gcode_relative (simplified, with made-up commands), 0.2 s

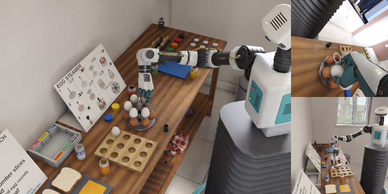R 426 -429 118, 21 1 -98, -6 100 0, 22, tips 16 21 124, 15 72 125, 7 45 62, -10 43 56, -22 42 51. Base. Camera 684 818 1268, -15 -73 -67, -98 21 -1

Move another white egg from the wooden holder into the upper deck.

G91 G1 X-0.5 Y0.1 Z-0.6 A0.0 B0.0 C0.0 S23.8
M100 (thumb) -0.4 -9.8 1.1
M100 (index) -0.6 9.7 1.1
